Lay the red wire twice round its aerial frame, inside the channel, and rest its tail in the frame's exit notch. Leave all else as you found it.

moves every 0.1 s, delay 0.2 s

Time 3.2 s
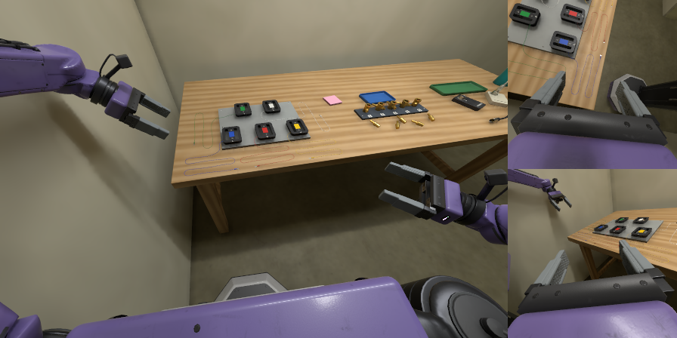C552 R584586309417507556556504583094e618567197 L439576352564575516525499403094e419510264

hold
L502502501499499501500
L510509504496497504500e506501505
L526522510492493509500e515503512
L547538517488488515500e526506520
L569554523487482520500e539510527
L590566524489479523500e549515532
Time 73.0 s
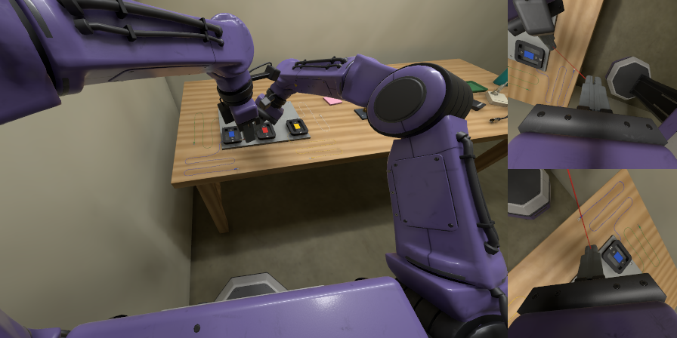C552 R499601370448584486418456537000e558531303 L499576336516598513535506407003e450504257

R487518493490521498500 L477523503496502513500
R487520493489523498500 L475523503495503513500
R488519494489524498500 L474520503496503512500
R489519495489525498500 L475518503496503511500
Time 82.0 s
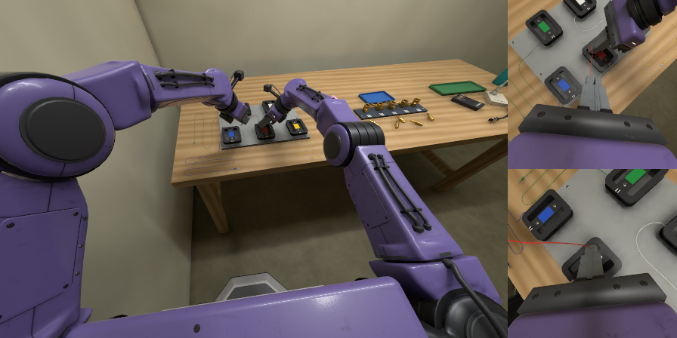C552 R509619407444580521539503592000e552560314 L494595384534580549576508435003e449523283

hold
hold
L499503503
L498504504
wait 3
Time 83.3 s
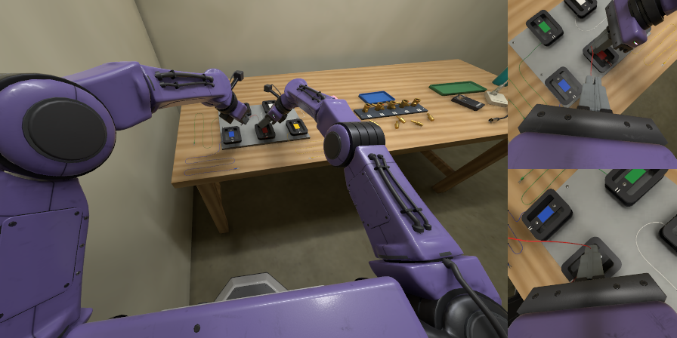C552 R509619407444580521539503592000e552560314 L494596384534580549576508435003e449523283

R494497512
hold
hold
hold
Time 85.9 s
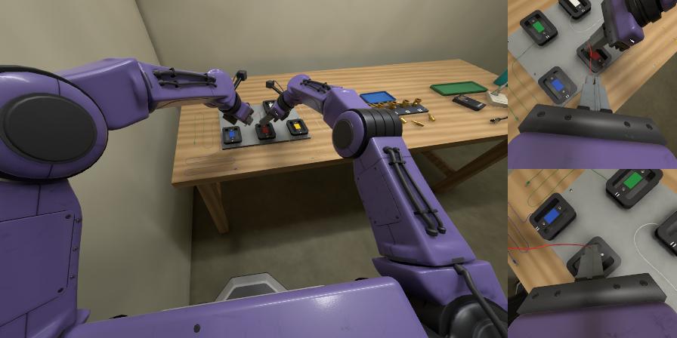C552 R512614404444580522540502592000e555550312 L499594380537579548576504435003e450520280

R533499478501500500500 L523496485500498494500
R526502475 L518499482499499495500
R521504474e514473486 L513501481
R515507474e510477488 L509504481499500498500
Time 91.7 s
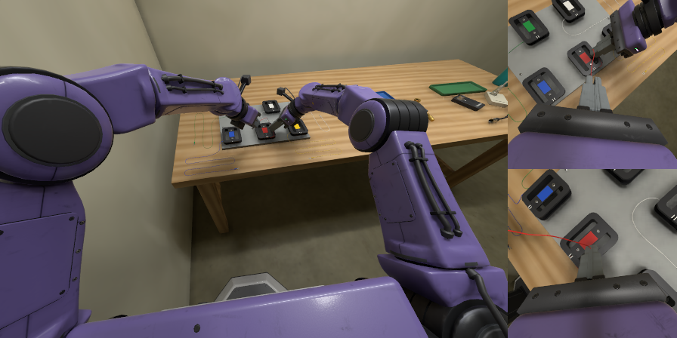C552 R521619401443580522539503592000e560546311 L504596379541576551579499438003e451521281

R488497508 L492501501498501503500
R488497509 L492501502498501503500
R487496509 L492501502499501503500
R487498507 L491501502499501503500
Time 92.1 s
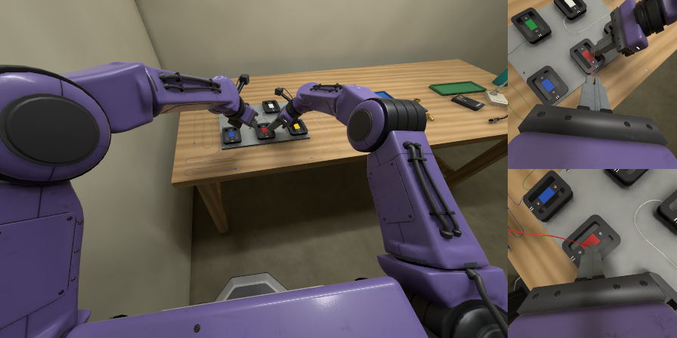C552 R519619400444580522539503592000e559546311 L502596379539578550578501438003e451520280

R490500502 L492500500499501503500
R492498500 L493498499499501503500
R492499500 L494498499499501503500
R491500501 L493499501499501503500
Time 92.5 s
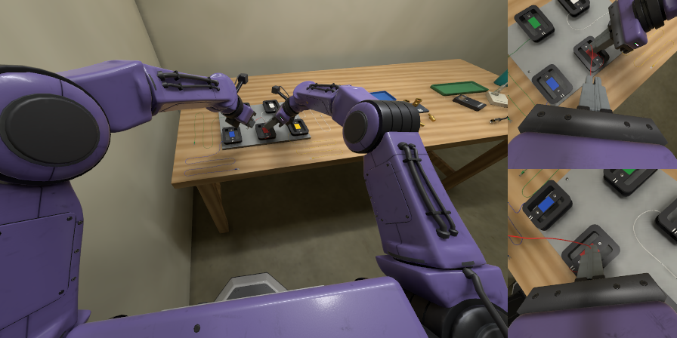C553 R516618402443579524540501592000e557546310 L500596378537579548577502437003e451520279

R491501502 L493500501
R491500502 L494500501499501502500
R492500502 L494499501499501502500
R492499502 L494500502499501503500
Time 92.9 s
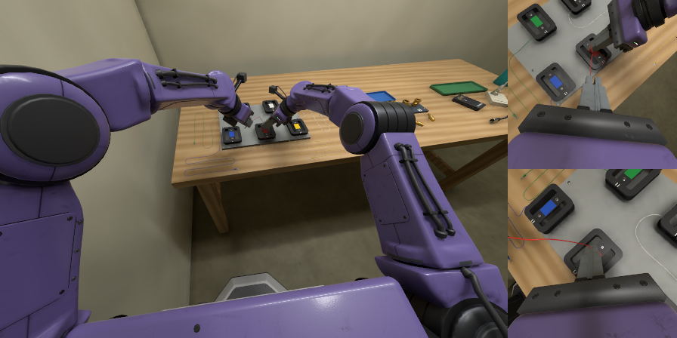C552 R513618402443579524540501592000e556547311 L497596379535581547577504436003e451520279

R492500503 L494500502499501503500
R492500503 L494500503499501503500
R493500503 L495500502499501502500
hold
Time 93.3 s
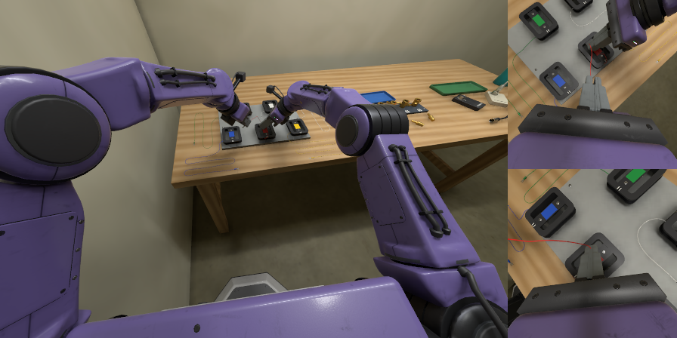C552 R511618403443579524540501592000e554549311 L496595379534582546576505435003e451520280

hold
hold
hold
hold
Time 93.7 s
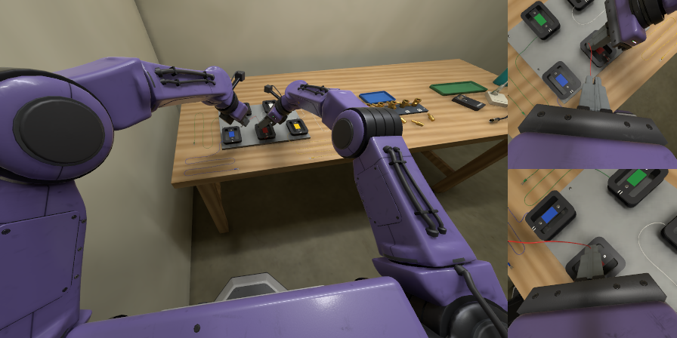C552 R509618404443579524540501592000e553550312 L494596380533583545575506435003e451521280

hold
L500499499
L501499498
hold
L501499498
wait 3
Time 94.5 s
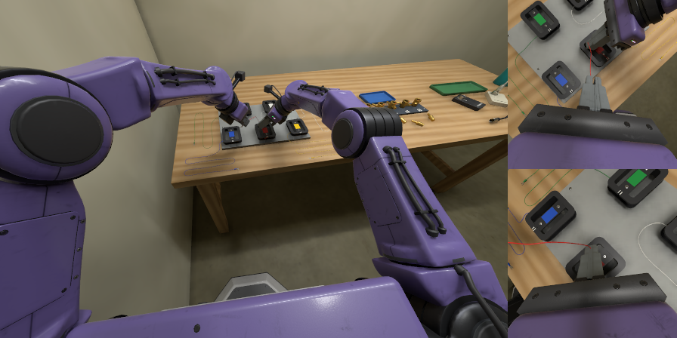C552 R509618404443579524540501592000e553550312 L495595379533583545575506435003e451521280

R510494501 L510494501500500497500
R520489501 L519489501500500494500
R530486498 L529487498501500491500
R535487492 L532488492501500490500e497498498
R535490485 L531491486501500491500e496494495
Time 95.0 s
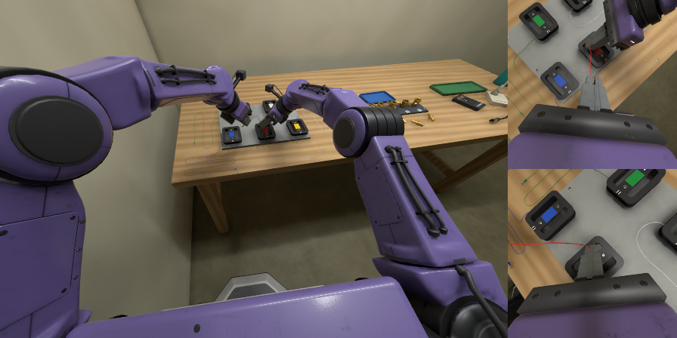C552 R511617404443579524540501592000e555549311 L497594379534582545575504435003e452521280

R532493479 L526494482500500492500
R527497476 L521497479500500494500
R523502474 L517502478499500496500
R519507475 L512507479499499497500
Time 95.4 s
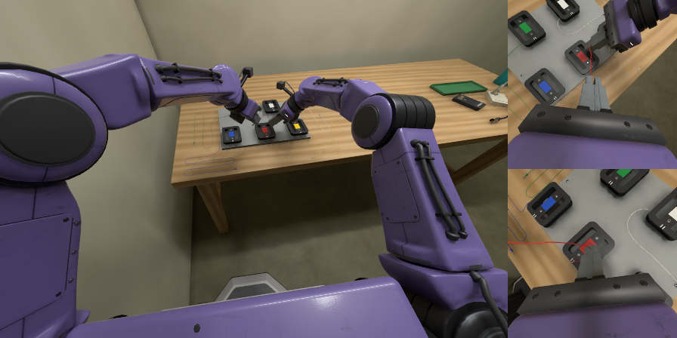C552 R521614401443579524540501592000e561542309 L506591376542579546576498435003e451519279

R515512477 L510511482
R511516482 L507515485498499499500
R509519487 L506516490498500499500
R507519493 L505516496
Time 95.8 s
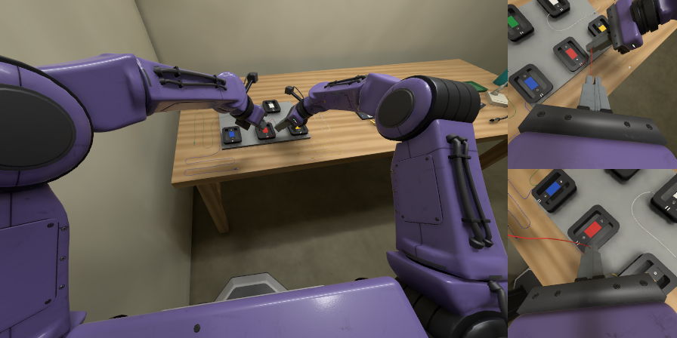C552 R527615394443578524540501592000e566534305 L510592370545577545576494435003e451517276

R506518498 L504516500499500499500
R505513501 L503512502
hold
R504501501 L501499501
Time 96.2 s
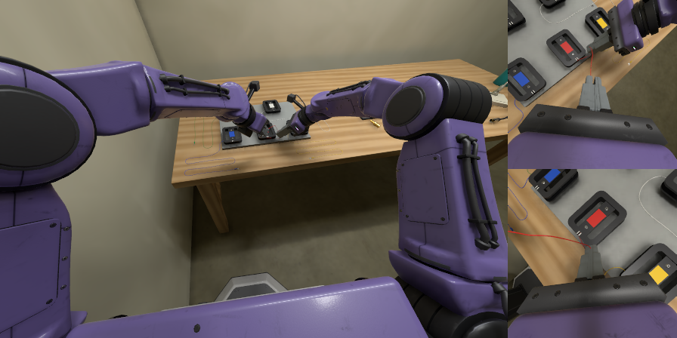C552 R529620390443578524540501592000e568535305 L512597368545578544576492435003e452518277

R504496500e496497499 L501494500501500500500
R504492500 L501491500
R503490502 L500490501501500501500
R503490504 L500490504501500501500
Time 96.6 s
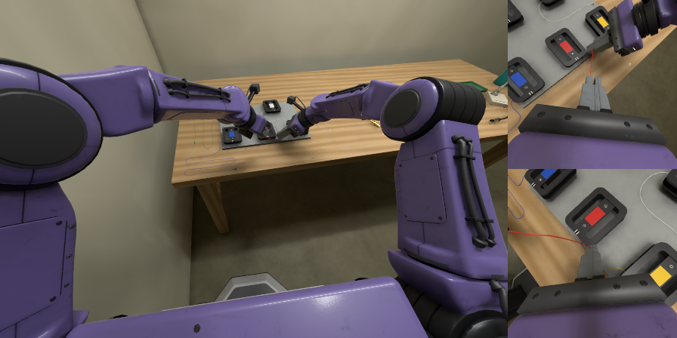C552 R529622391442578524540501592000e568536306 L512598368546577544576492436003e452518278

R502490507 L500490506502500501500
R502490509 L500491508
R502490510 L499491509502499501500
R501488509 L498491507
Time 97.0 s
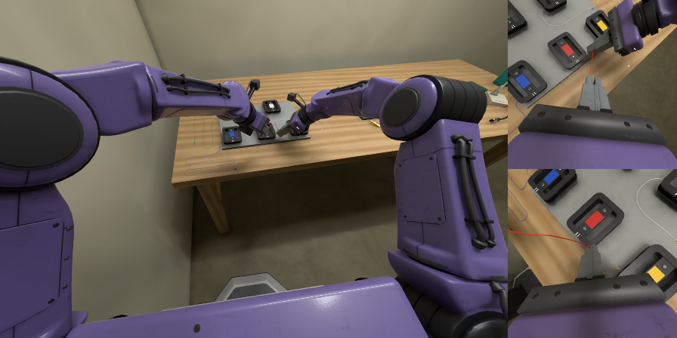C552 R529619392442578524540501592000e567535306 L512595369545577545576493435003e452518277

R500486507 L497489504502499501500
R499484504 L496487501502500501500
R498483502 L495487498502500501500
R499486501 L496490498
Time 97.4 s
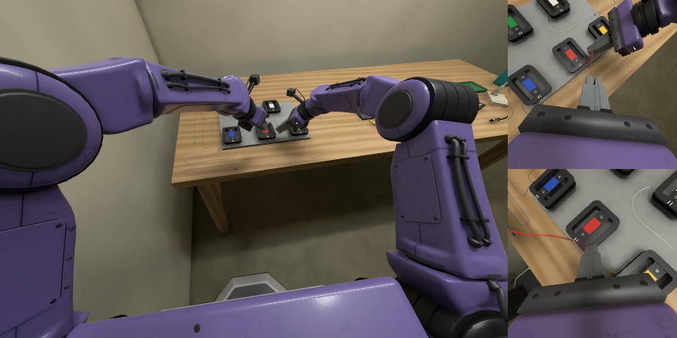C552 R528616394442578524540502592000e566536306 L511593371544577547577495436003e453518276

hold
R503494501
hold
hold
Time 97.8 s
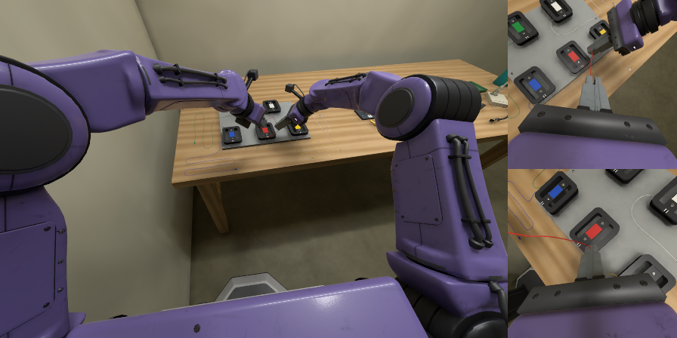C552 R527613394443578523540502592000e565534305 L510589371544576548577497436003e452516275

hold
hold
hold
L502499499
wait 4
R501492500 L498496498500502503500
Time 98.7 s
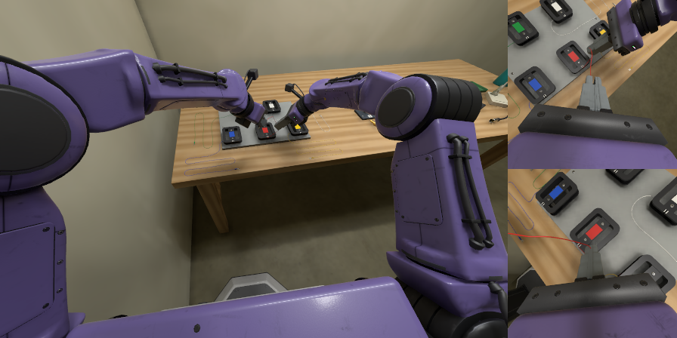C552 R526612394443578523540502592000e565534305 L510589371544576548577497436003e452516275

R498488499 L495492497499503505500
R493485499 L491488496499505508500
R490484498 L488487496499505509500
R488484499 L486488496499506509500
R486485499 L485490497498506509500
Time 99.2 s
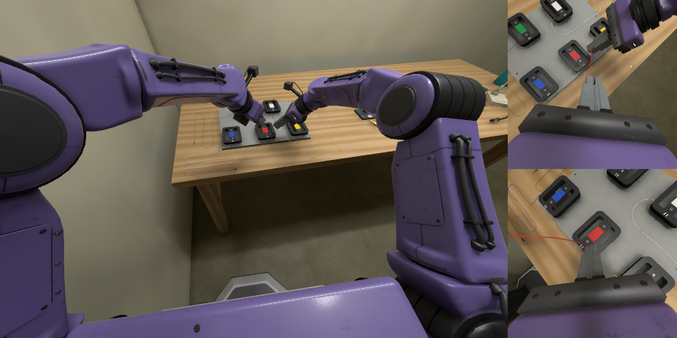C552 R525611394443578523540502592000e564533304 L509588370542578547575499434003e452515273

R485486499 L484491497498506509500
R483488499 L484492498498505508500
R482490501 L483493499499503507500
R481492503 L484495500
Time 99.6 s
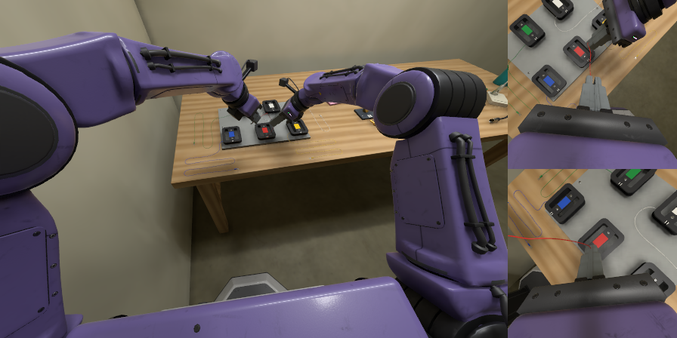C552 R520607393443579523540501592000e562531303 L503584370537583542570506429003e452514272

R481494505 L484498502500500503500
R481496507 L484500504500499502500
R483498509 L486503506500499502500
R484500511 L488504507500499503500
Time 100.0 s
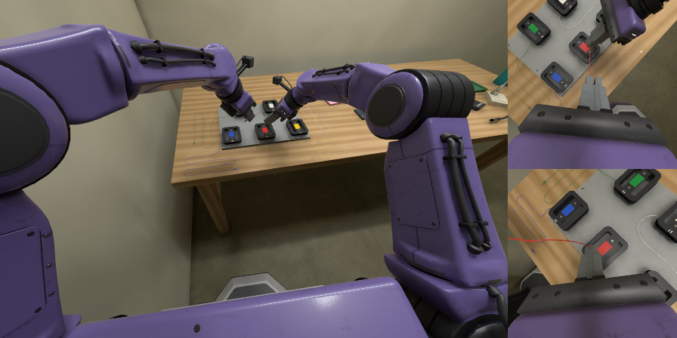C552 R515606394443579523540501592000e558531304 L499583370533585541568509428003e451513272

R488501514 L491506510
R490502516 L494507512
R492503517 L496508513500498500500
R493504518 L497509514500497498500
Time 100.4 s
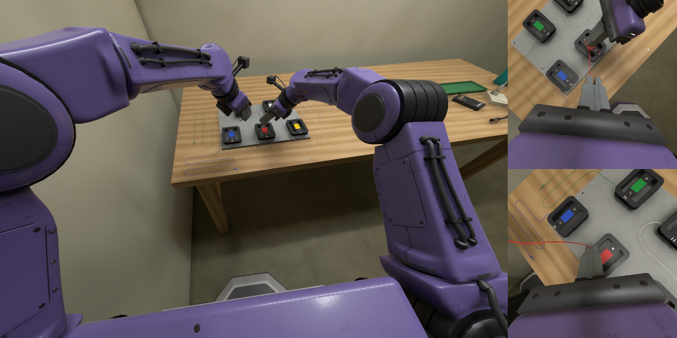C552 R510607397444579523540502592000e555535306 L495584373531586542569510428003e451514273

R494505518 L497510514501496497500
R495506518 L498511513501495495500
R496507517 L498513513501495495500
R497509516 L499515512501495494500
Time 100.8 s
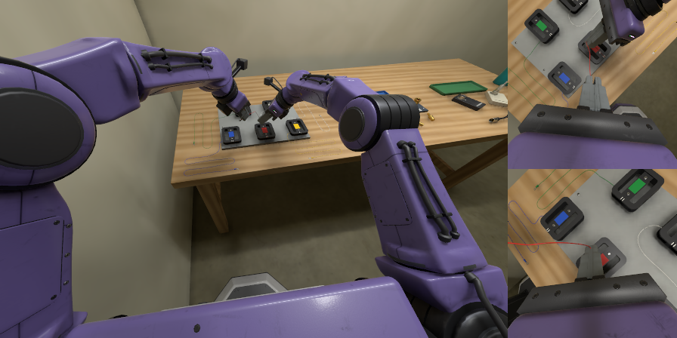C552 R509611401444580522539502592000e553543309 L494587377531585542571509430003e451517277

R498510515 L500515511501495494500
R499511514 L502515509501495495500
R500512509 L501511507501496496500
hold
